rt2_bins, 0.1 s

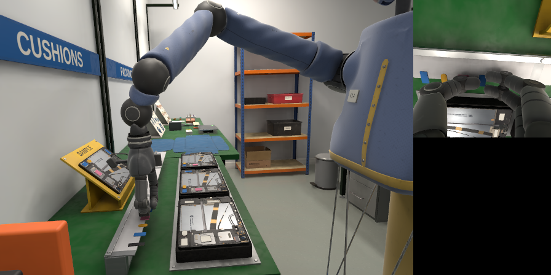R 812 105 847, -3 0 -100, 1 -100 0, 7, tips 0 -15 158, 15 15 159, -15 15 160. Base. Camera 692 769 1163, -7 -98 -18, -100 7 -3

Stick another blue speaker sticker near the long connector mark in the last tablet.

0 128 128 130 128 128 128 247 128 128 128 128 128 128 128 128 128 128 128 128
